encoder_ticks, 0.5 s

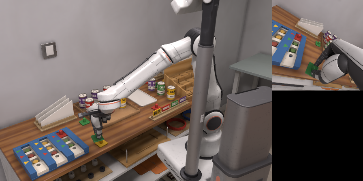R joints -81 6 118 -69 70 89, 286 454 107, 8 -1 -100, 100 -1 8, 4, tips 21 47 176, 23 80 178, 9 63 90, -14 60 80, -31 59 72. Torso joints 479. Base. Camera -713 709 820, 82 -38 -44, -42 -91 0
1131,2121,3389,1264,2848,3064,4,21,47,176,23,80,178,9,63,90,-14,60,80,-31,59,72,479,0,0,2048

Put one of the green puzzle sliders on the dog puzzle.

1081,2199,3337,1264,2709,3046,0,22,57,174,25,69,175,9,63,89,-15,60,80,-31,59,72,479,0,0,2048
